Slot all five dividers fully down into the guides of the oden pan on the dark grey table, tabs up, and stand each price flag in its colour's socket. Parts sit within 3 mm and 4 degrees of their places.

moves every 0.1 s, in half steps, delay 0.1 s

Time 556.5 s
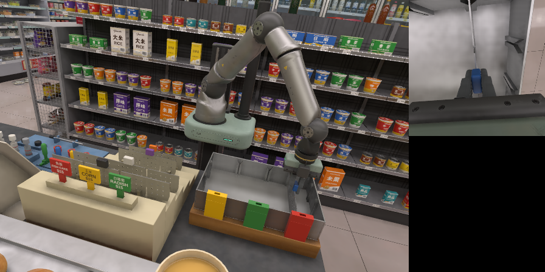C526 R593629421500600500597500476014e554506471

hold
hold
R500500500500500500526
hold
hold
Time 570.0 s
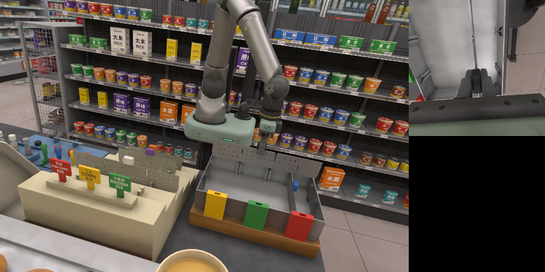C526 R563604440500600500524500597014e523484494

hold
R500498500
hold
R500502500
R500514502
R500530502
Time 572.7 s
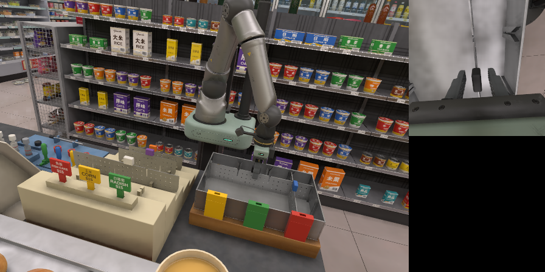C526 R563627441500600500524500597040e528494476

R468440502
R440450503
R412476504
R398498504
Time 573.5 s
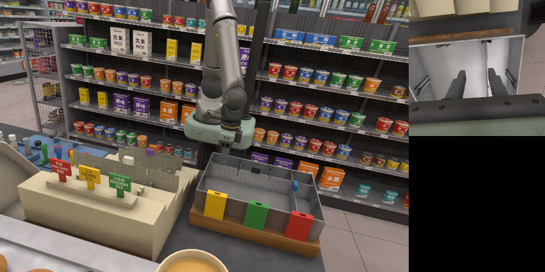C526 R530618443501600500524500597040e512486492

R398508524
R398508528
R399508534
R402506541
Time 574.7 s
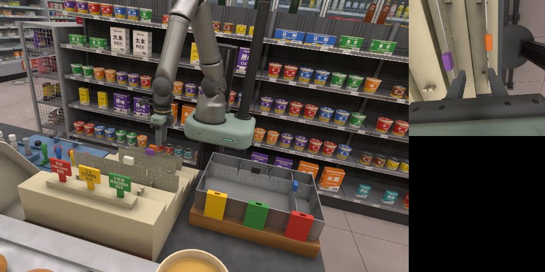C526 R469623475500600500524500597040e490484511

R460518535
R476518521
R491516509
R498512502
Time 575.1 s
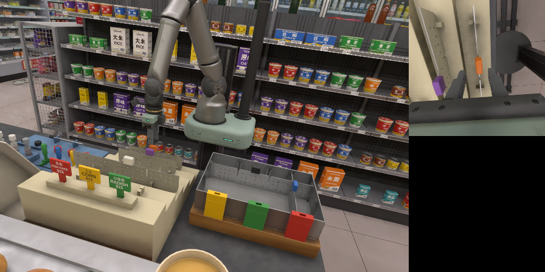C526 R461627482500600500524500597040e484486514

R500510500
hold
hold
hold
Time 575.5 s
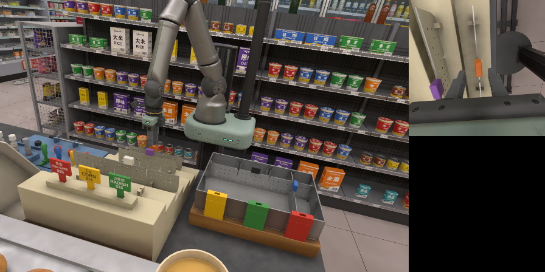C526 R461628482500600500524500597040e482487512

R500520500
R502538500
R502548498
R500548500
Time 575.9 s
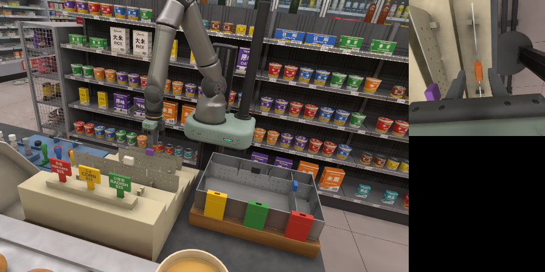C526 R461634482500600500524500597040e479489509

R500536500
R500522500
R500510500
R500504500
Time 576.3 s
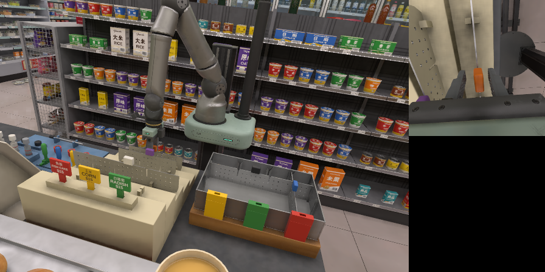C526 R461641482500600500524500597040e474494501

hold
hold
R500500500500500500460
hold
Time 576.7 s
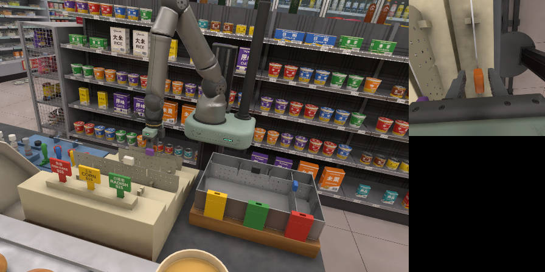C526 R461641482500600500524500597037e474495500

hold
hold
R500498500
R500484500
R500466500
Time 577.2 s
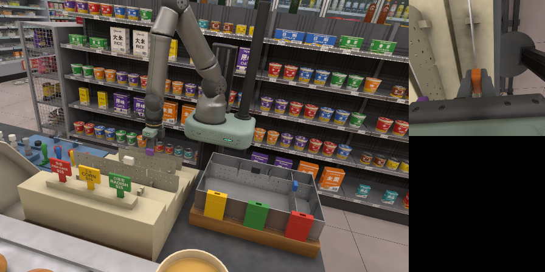C526 R461641482500600500524500597014e474495500

R502442500500502500500
R504420498500504500500
R513404492498510500500
R527400487500516500500
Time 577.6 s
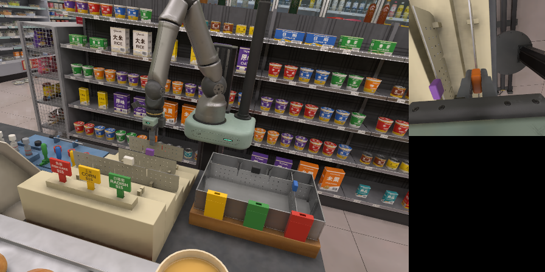C526 R462626481500600500527500596014e482487511

R544408477500524498500
R559420469500532498500
R572438464500536500500
R582456459500538500500
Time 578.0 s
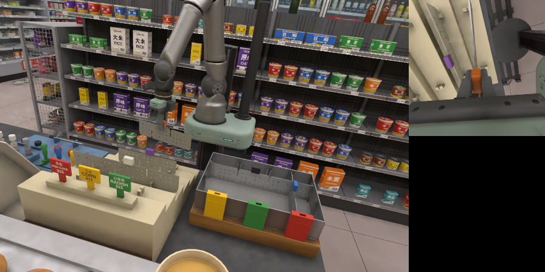C526 R473607476500600500546500589014e505479521

R586474456500538498500
R588486456500538498500
R589490454500538500500
R589492454500538500500
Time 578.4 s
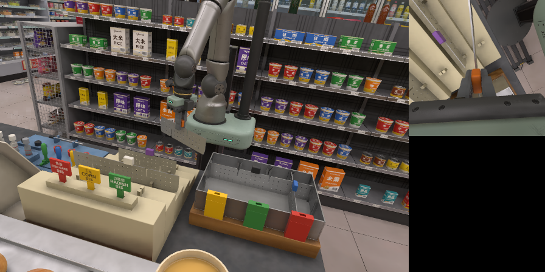C526 R492602467499600500570500572014e518477523

R589492454498538498500
R589492454498538498500
R589492454500538498500
R589492454500538498500
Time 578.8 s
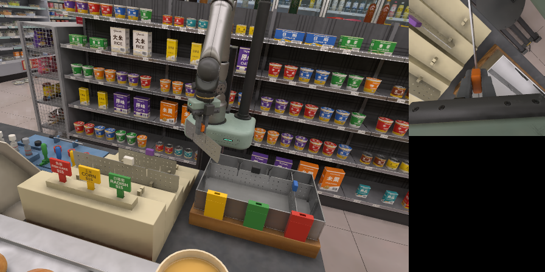C526 R511600457499600500587501549014e520477521

R591492453500538500500
R592492455498536500500e469508455
R590492456498538498500e470512449
R588490456500538498500e481514442
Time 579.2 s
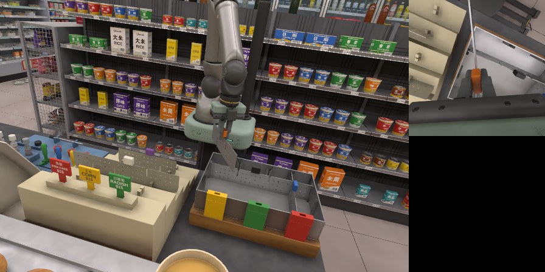C526 R531598447499600500598501522014e514479513

R589490454500538498500
R589492454500538498500
R594492455500536500500
R595494453500532500500
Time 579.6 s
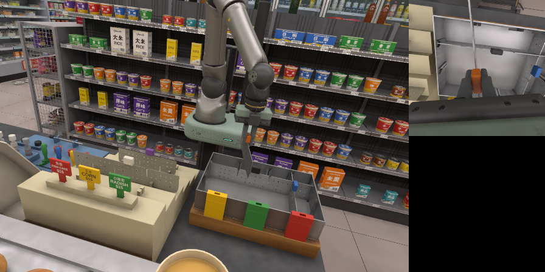C526 R551597437500600501600500493014e512482499

R591504453498524500500
R582514459498516498500
R559526471500510498500
R532532484
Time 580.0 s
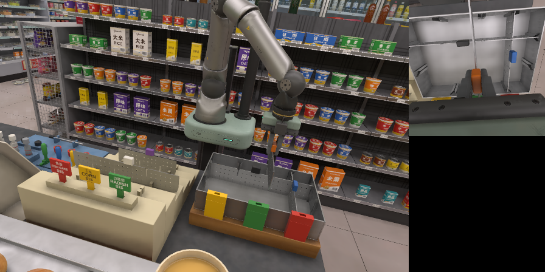C526 R570599428500600500597500477014e518489484

R513526494e503516475
R504516498498500500500e498510486
R500510500
R500506500
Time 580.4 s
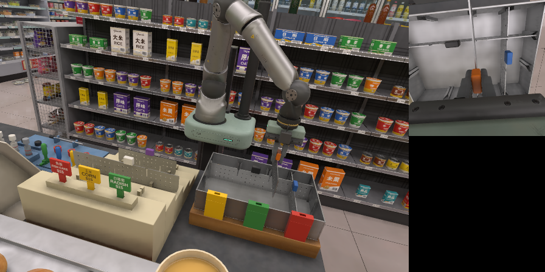C526 R573604426500600500597500476014e520493477

hold
hold
hold
R498516500
R498532500
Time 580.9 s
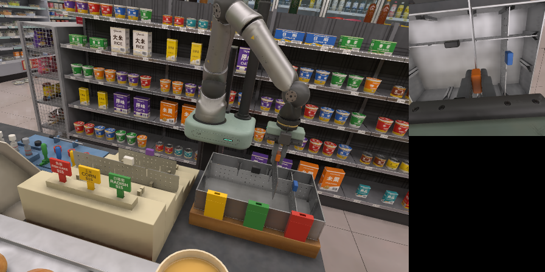C526 R573605426500600500597500476014e520493477

R500540500
R500540500
R498540500
R500540500
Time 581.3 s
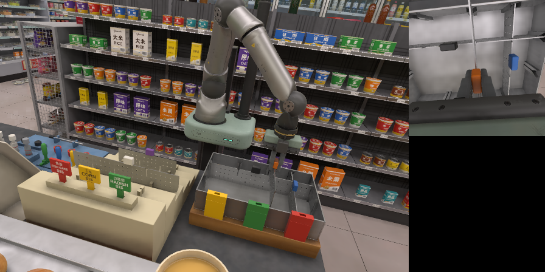C526 R573613426500600500597500476014e521497472

R500540500
R500538500
R500538500
R500534500
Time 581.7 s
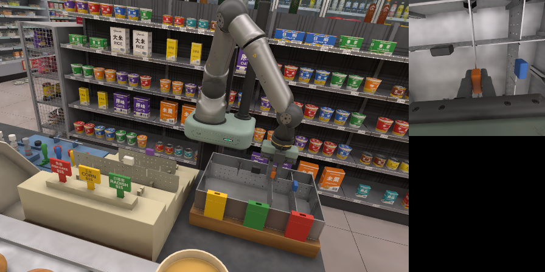C526 R573622426500600500597500476014e523500468

R500528500
R500518500
R500508502
hold
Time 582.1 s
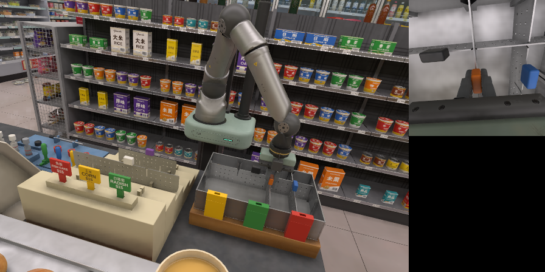C526 R573629426500600500597500476014e525504464

hold
R500500500500500500526
hold
hold
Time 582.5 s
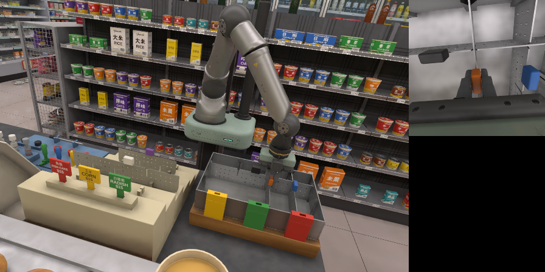C526 R573629426500600500597500476029e525504464

hold
R500498500
R500482500
R496460500
